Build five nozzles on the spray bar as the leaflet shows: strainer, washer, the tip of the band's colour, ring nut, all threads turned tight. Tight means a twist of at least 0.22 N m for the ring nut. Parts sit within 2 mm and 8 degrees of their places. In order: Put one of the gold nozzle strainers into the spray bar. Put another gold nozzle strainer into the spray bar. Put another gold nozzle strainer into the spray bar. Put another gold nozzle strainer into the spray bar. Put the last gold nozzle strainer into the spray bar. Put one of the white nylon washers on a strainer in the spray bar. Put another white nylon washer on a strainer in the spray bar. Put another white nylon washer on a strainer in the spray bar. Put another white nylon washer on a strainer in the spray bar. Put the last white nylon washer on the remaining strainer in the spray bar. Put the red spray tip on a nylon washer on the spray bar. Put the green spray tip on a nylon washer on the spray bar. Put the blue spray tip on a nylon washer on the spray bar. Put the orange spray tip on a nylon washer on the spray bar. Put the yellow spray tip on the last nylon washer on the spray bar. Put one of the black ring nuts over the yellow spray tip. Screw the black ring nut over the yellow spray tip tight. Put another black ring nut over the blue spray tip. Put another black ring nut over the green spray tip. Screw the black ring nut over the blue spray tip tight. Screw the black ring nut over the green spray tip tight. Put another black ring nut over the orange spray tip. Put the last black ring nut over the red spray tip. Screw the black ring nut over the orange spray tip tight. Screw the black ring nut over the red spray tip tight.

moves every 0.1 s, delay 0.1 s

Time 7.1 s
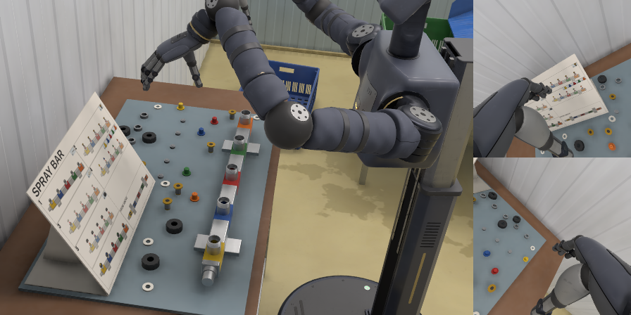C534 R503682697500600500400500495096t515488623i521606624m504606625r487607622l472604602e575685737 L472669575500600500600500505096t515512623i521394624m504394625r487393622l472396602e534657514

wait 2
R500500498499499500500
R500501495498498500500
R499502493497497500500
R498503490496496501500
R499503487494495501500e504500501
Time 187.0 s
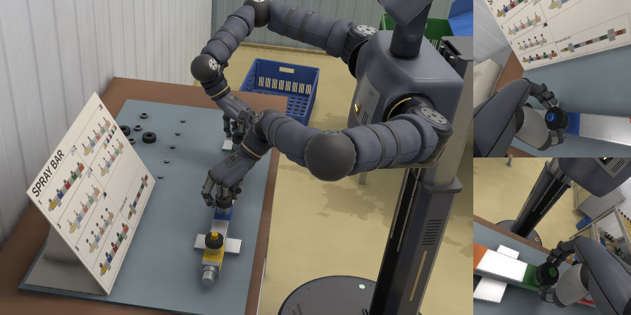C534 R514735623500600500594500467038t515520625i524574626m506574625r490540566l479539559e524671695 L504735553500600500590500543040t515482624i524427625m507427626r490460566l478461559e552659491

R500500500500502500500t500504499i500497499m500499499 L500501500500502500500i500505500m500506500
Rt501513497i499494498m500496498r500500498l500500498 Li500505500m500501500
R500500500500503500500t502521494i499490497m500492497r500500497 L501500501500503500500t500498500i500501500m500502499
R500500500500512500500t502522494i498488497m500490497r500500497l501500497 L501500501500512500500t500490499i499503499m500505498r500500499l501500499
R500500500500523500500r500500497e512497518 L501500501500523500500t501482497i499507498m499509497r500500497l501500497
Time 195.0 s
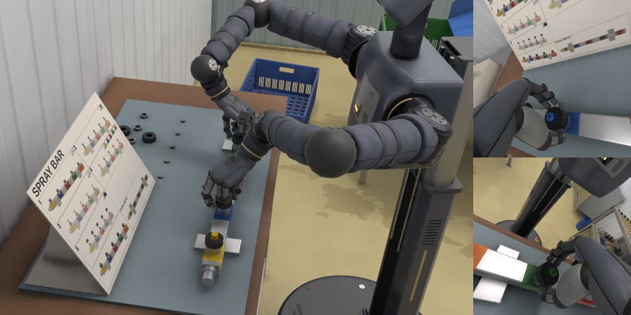C534 R514735623500600500595500468043t515518624i524576625m506575625r490540566l479539560e523672695 L504735553500600500590500544043t515482624i524425625m506424625r490459565l478460558e552657492

Rt500504500i500495500m500495500 Lt500499500i500505500m500505500r500501501l501501501
R500500500500502500500 L500500499500502500500
R500500500i500495500m500495500 L500500500i500506500m500505500
R500500500500502500500i500498500m500498500 L500500500500502500500t500499500i500506500m500505500
Rt501514498i499493499m500493498r500500498l500501498 Li500506500m501500500
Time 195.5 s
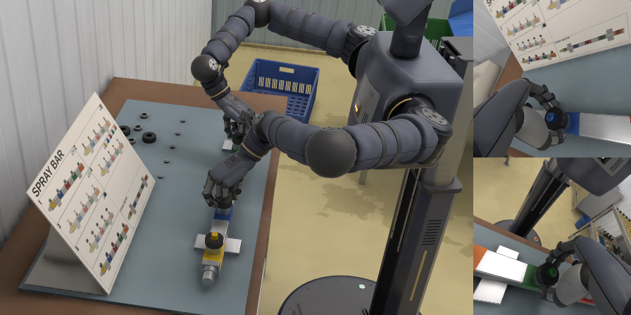C534 R514735623500600500594500466037t515520624i524573626m507572626r490540566l479539560e524672696 L504735553500600500591500542038t515483625i524430626m506429625r490460566l479461559e552657492

R500500500500501500500t503525494i498488497m499488496r500500497l501500497 L500500500500501500500t501489499i499504499m500504499
R500500500500506500500t503529492i498485496m499486495r500500497l501501497e503496504 L501500501500506500500t501477495i498508497m500509496r500500497l500499498e504496496
R500500500500516500500t503530491i498483496m499484495r500500497l501501497 L501500501500516500500t502474494i498510497m499511496l501500497
R500499500500528501500r500500497 L500500501500528500500t501478495m500509497r500500497l501500497
R500500501500541501500m500485495r500500497l500500498e523497531 L500500501500541499500m500510497r500500497l501499498e527502471
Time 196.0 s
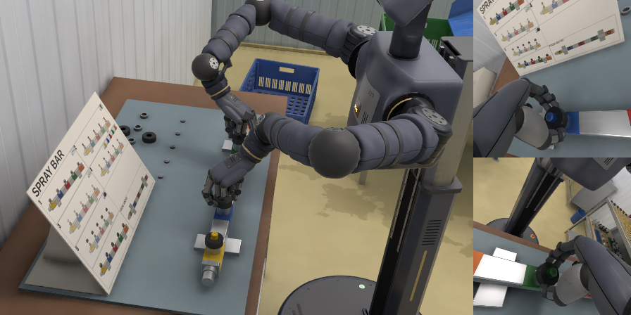C534 R514735623500600500589500454034t515523624i524572625m506571625r490540563l479540556e525671698 L504735553500600500595500531034t516480624i524432625m506430625r490460563l479461557e555657490

R500500501500546500500r500500497l500500498 L500500501500546500500r500500497l500500498
R500500501500542500500 L501500501501542500500t501476494i499511497m500511496r500500497l500500498e522494484
R499500501500538500500t504530490i498485496r500501497l500501498 L501500500501538500500t501473493i499512497m500512496r500500497l500500498
R500500501499534500500e519490517 L501500501500534500500t502470491i498514496m500513495l500499498e508487499
R500500501499529501500 L500500501500530500500r500499498l500499498
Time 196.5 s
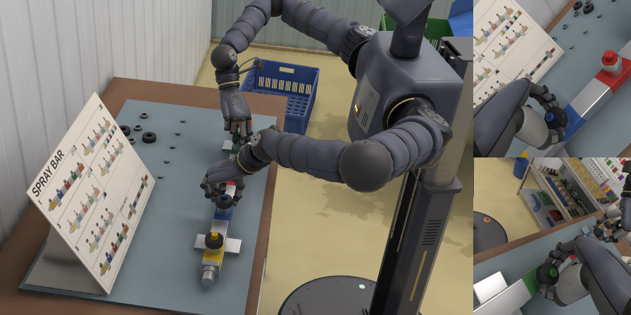C534 R514735623500600501532500405033t514522624i524571626m506570625r490540559l479540553e537669713 L505735553501600500590499456034t515480624i524432625m506430625r490460559l479461554e567655480

R500500501500526501500r500501499l500501499e511484507 L500500501500527501500t502471491e502510495
R500500501501526500500 L500500501500526501500r500499499l500499499e502528489
R500500500501527499500 L500500500500527500500e500535490
R500500501500528499500r499501499l500500499e506495504 L500500501500529500500r499499499l500499499e497538494
R501500501500529500500e504509506 L500500501501530500500e494537499
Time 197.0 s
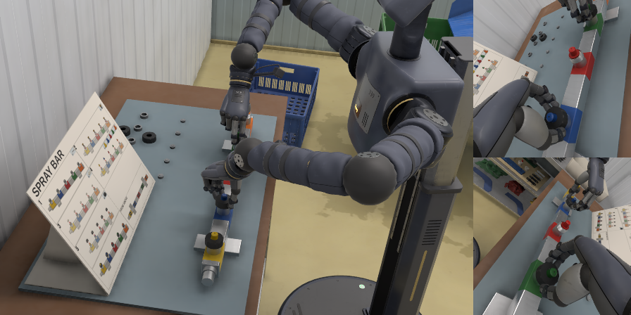C534 R514735623500600500475500403033t514522624i524571626m506571625r490542557l478542551e544662718 L505735553500600499551499414034t516480624i524432625m506431625r490459557l478459552e568666477

R501500501501530500500 L500499501501531500500
R500500501501533500500 L501500501500534500500t500470491r500498499
R500500501500536500500 L501500501499536500500
R500500501500540500500 L501500501499539500500
R500500500500546500500 L501500501500545500500
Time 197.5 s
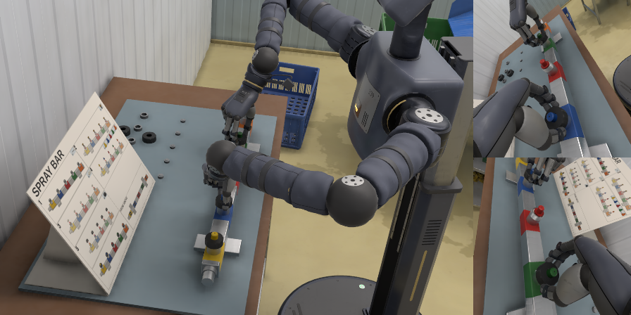C534 R514735623500600500423500436033t514523624i525571626m506571625r490543556l478542551e540666716 L505735553500600500491500400034t517480624i524432625m506431625r490457556l478458551e559676482

R500500500501550500500 L501500500500551499500e468505533
R500500500501552500500t506529491i497484496e459498452 L501500500499553499500
R500500500500553500500 L500500500499553500500e470497539
R500500500501553499500e468501447 L500499500499553500500t498471491
R501500500501550499500e477490449 L501499500499551500500e479495534
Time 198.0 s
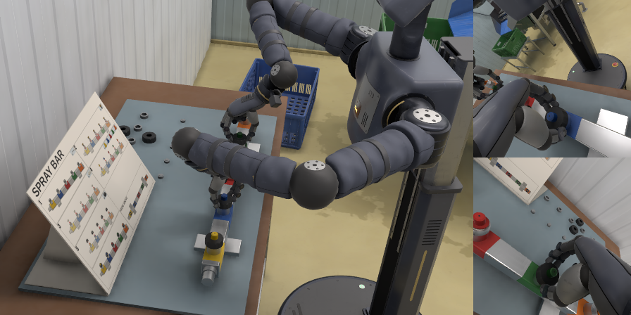C534 R514735623500600499403500526034t513522624i524571625m506571625r490543556l478542551e522667691 L505735552499600501414500449034t518480624i524431625m506431625r490457556l478458551e543677499

R501499500501542499500t509530490e487475456 L501499500499543500500
R501499501501533499500e494472466 L501499500499533500500e490490521
R501499500500523500500t514530490e498481478 L501499500498522500500t494472491m500512496e493487514
R501499500500514500500 L500499499499513500500t491472491m500511496
Rt517529490 L500499499499507500500
